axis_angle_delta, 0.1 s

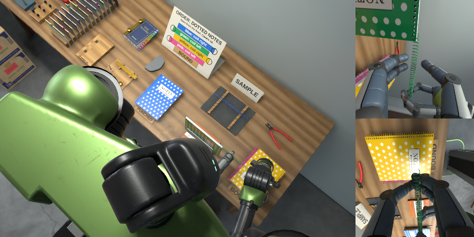R 376 -148 144, 0 1 -100, -100 2 0, 0, tips 0 0 142, 12 2 145, -12 3 145. L 369 -28 164, 99 -4 -14, 14 -2 99, 26, tips 0 22 145, 12 -21 146, -12 -21 146. Base. Camera 33 -53 1336, 26 23 -94, 65 -76 -1

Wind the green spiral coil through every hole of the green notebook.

right position: 0.0 0.0 0.0; rotation: -0.20 0.58 -0.79 0.1; thumb: 0.0 1.6 -1.0; index: 0.0 -1.5 -0.8; middle: 0.0 -1.4 -0.8
left position: 0.0 0.1 -0.1; rotation: 0.31 -0.64 0.70 0.2; gripper: 2.6; thumb: 0.0 0.0 0.0; index: 0.0 0.0 0.0; middle: 0.0 0.1 0.0
base: 0.0 0.0 0.0
